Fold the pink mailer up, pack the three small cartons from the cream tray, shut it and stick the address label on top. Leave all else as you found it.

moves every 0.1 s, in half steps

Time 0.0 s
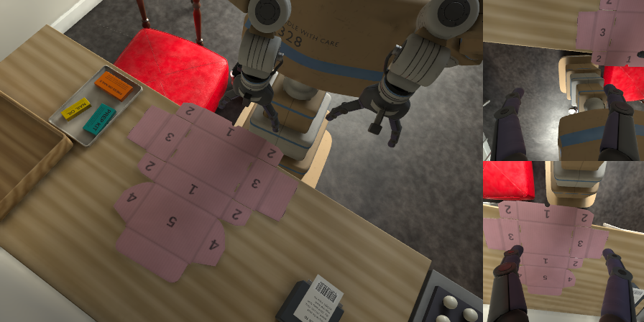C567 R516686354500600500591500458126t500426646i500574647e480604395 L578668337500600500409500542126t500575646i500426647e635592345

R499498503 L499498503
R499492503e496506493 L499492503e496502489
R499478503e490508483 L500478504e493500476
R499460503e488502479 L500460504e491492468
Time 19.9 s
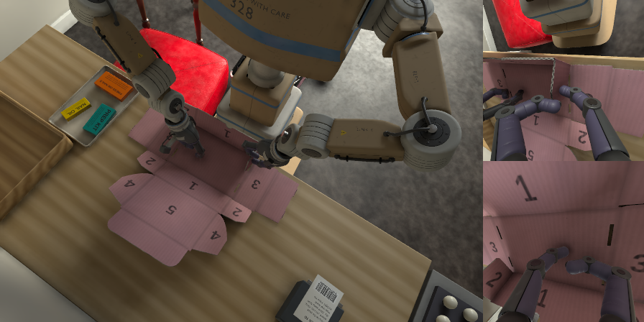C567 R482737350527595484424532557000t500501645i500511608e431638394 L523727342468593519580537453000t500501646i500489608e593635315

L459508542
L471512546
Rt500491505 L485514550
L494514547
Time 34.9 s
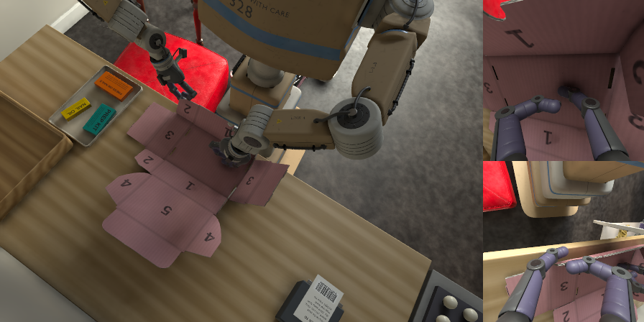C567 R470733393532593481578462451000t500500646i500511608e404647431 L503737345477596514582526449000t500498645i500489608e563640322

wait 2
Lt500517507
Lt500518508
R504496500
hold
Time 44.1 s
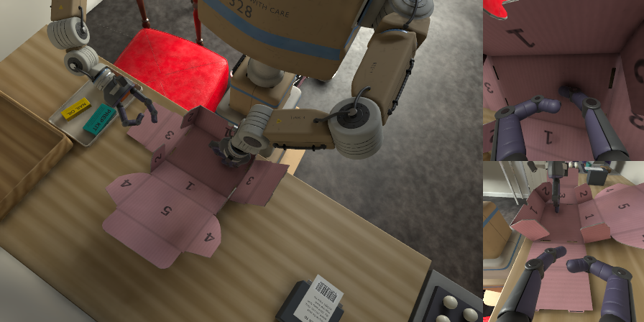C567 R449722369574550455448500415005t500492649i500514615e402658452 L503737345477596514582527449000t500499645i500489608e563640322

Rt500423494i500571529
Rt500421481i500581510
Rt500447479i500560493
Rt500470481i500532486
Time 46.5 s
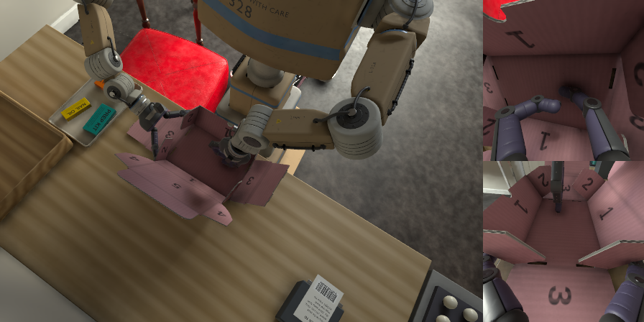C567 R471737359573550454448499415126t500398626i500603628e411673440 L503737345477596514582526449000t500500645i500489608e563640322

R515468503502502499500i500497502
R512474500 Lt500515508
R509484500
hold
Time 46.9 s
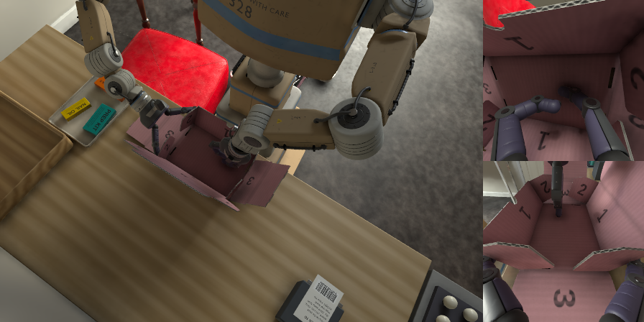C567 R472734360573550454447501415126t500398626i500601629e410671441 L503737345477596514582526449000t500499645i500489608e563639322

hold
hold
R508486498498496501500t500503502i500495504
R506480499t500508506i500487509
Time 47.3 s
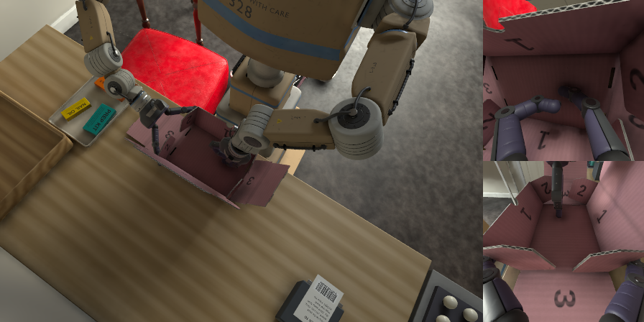C567 R472733360574550454447501415126t500399627i500601629e410671441 L503737345477596514582526449000t500499646i500489608e563639322

R506480499t500513509i500479514 Lt500516507
R504488500i500478514
R504492500t500510507i500478512 Lt500516507
R505492501t500508505 Lt500516507
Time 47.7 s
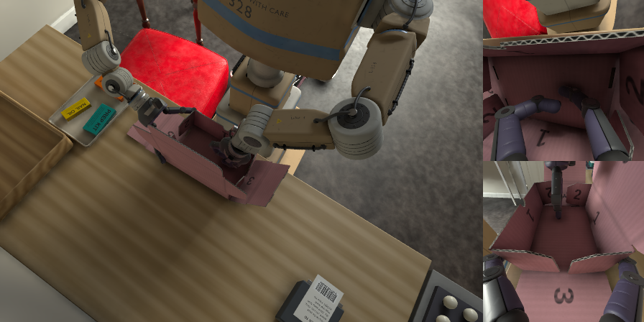C567 R471731360573550454447501415126t500410635i500589638e409670442 L503737345478596514582526449000t500499646i500489608e563639322

Rt500513508i500476509
R505494501t500512507
R505496501t500511506i500480507
R506496503498498501500t500508504i500482506
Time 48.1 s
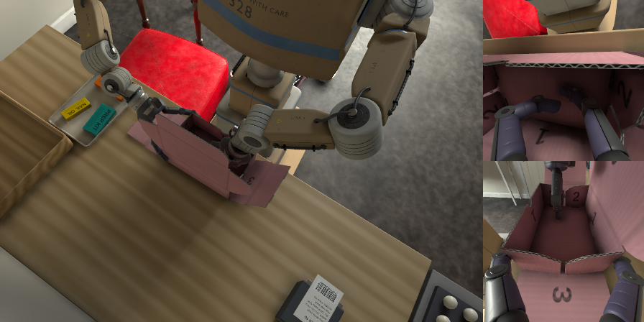C567 R470731360574550455447501415126t500418640i500580641e409670442 L503737345477596514582526449000t500499646i500489608e563640322

R505498504t500507504i500483507
Ri500482507
R504498502t500508503i500481507
Rt500510505i500479508
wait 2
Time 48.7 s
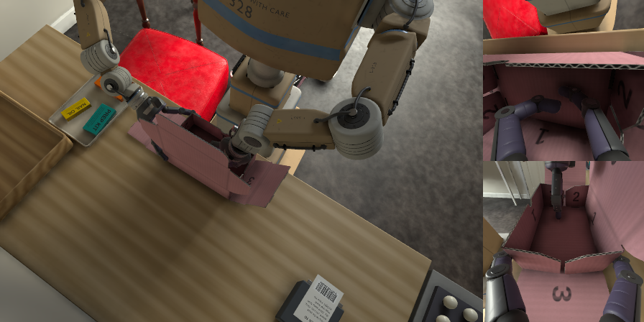C567 R470731360574550454447501415126t500418641i500580642e409670442 L503737345477596514582526449000t500499646i500489608e563640322

Rt500509504i500480507 L520462491501500502500
R506498503t500507503i500482507 L536414479503500505500
Rt500506503i500485506 L545382474505500509500t500503501
Rt500506502i500486505 L548376475508500509500t500491496e586418481
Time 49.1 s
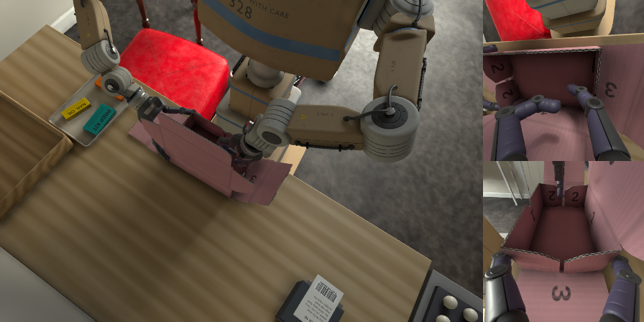C567 R471731360574550455448501415126t500416640i500579642e409670442 L509721341473595516581531450007t500513652i500489608e573631318

R501498502t500506503i500488505 L548382475507500508500t500488495e584426489
L553388472507500508500t500489495e594434495
Rt500506503i500489504 L570410465t500494497
Ri500490504 L587442459504502502500
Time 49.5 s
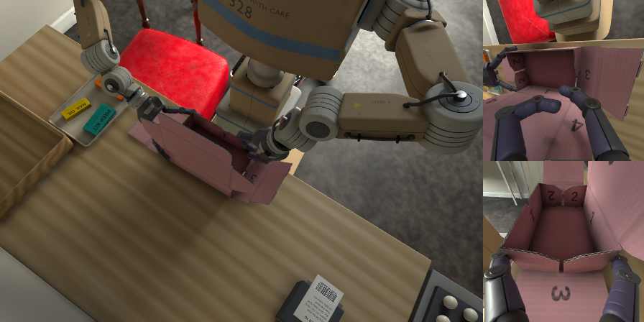C567 R470731360574550455448500415126t500415639i500578643e409670442 L521701334469593519579536451000t500501646i500489608e592618317

L602468453
Rt500506503 L615488448
L615502451500500500500
L609512454e590512525
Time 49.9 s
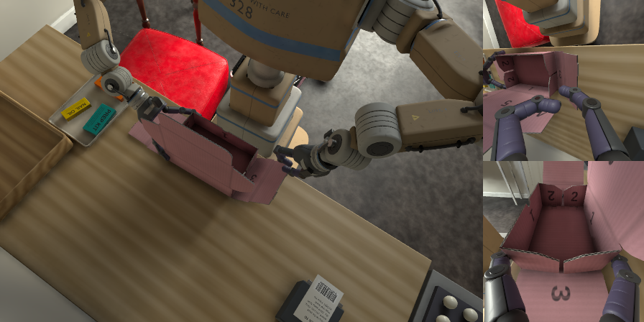C567 R471731360574550455448500415126t500415639i500579643e409670442 L543699324468593520578538451000t500500646i500489608e615618320

L591532462
L573554467
L555576476
L545586481
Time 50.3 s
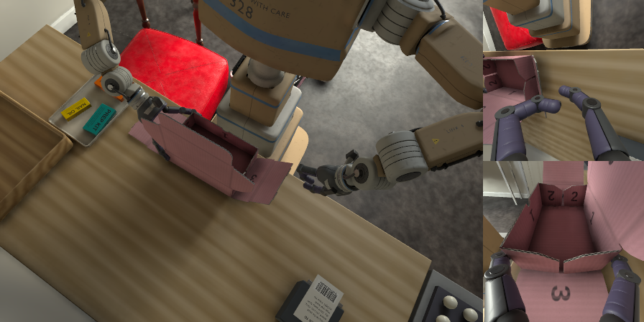C567 R471731360574550455448500415126t500415639i500579643e409670442 L557712317468593520578538451000t500500646i500489608e626624323

L541592483
L538586485
L526556492
hold
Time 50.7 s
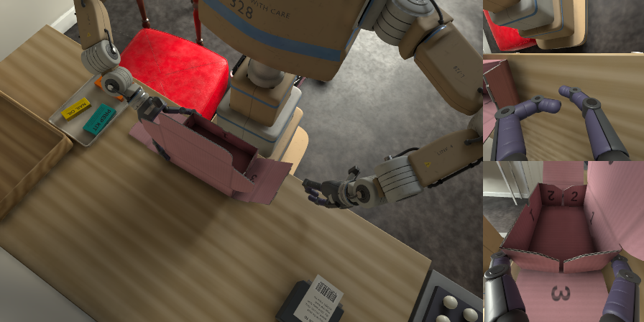C567 R471731360574550455448500415126t500415639i500579643e409670442 L564727315468593520578538451000t500500646i500489608e628632323

L501498502
hold
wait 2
R499498503
R498498504 L499496503
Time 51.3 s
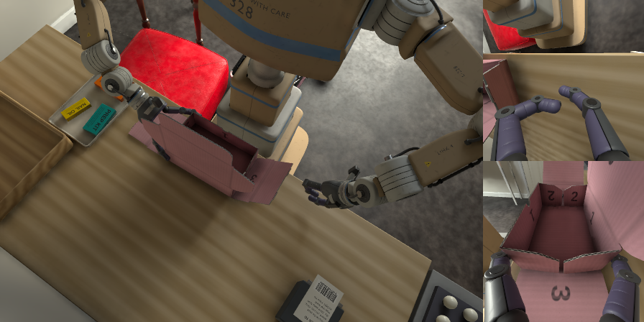C567 R471731360574550455448500415126t500415639i500579643e409670442 L564727314468593520579537451000t500500646i500489608e628632323

hold
Ri500491503
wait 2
Lt500503501i500499504
Rt500507504i500490505 Lt500521506i500491521
Lt500543507i500467537
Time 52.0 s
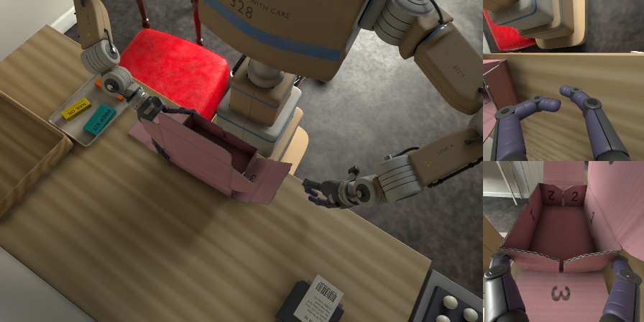C567 R470731360574550455448500415126t500415639i500579642e409670442 L564727314468593520579537451001t500505648i500487614e628632323

Lt500558502i500450534
Lt500551496i500447519
Lt500535493i500465504
Lt500518494i500483498
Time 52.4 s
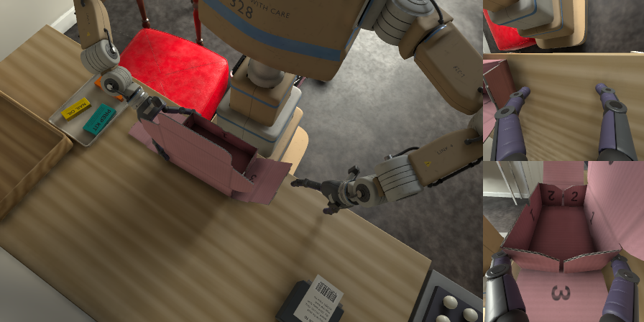C567 R470731361574550455448500415126t500415640i500579643e409670442 L564727315468593520579537451118t500567649i500431648e628632323

Lt500508497
hold
L499498510501498502500t500489500i500511500
L499498526502496503500t500487500i500512500
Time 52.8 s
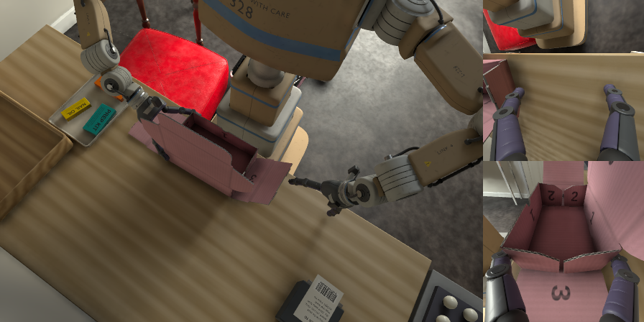C567 R470731361574550455448500415126t500415640i500579643e409670442 L564727315468593520579538451126t500573646i500429647e628632323

L491494533503496505500t500488500i500512500
L482490529504498507500t500492499i500511499
L475486521505500509500t500494500i500511500
L472486520506500510500t500495500i500511500
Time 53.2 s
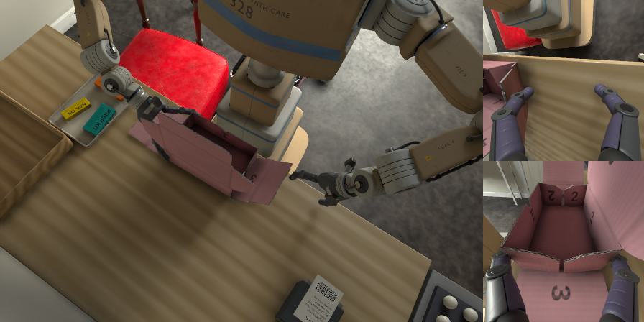C567 R470731361574550455448500415126t500415640i500579643e409670442 L560726320464591522578542453096t500558646i500445646e630633324

L470482520507500512500t500495500i500506500
L466478522509500516500t500493500i500504500
L461476525511500519500t500501500i500502500
L456476527512500521500t500499500i500509500
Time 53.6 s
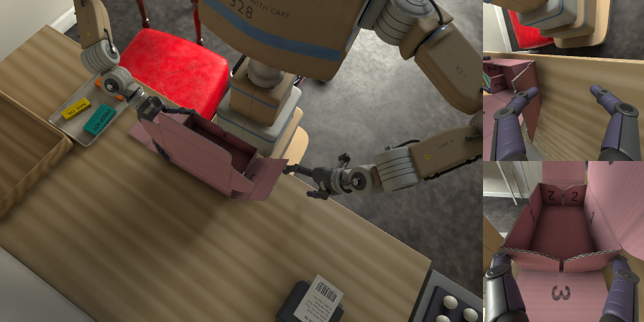C567 R470731361574550455448500415126t500415640i500579643e409670442 L554722324456586526574551456084t500552646i500451647e630634324

L452478532514500520500t500495500i500514499
L446478535512500521500t500489500i500516499
L443482537512500521500t500496500i500494500e483514491
L439486539512500521500i500487501e478514490
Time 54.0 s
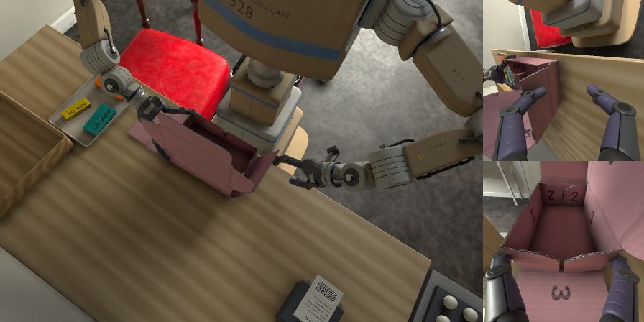C567 R470731361574550455448500415126t500415640i500579643e409670442 L542718331443575534564566462064t500546646i500465646e629637324

L439492539510500517500i500483501
L439496539509500516500i500488500
L443500537507500512500i500491499
L448506534506500510500
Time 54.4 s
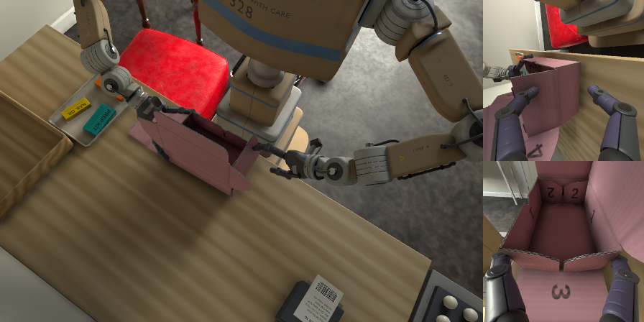C567 R470731361574550455448500415126t500415640i500579643e409670442 L529717339436566539557575466080t500548646i500451647e623641321

L462506526505500509500
L480502514i500496500
Li500498500
Li500499500
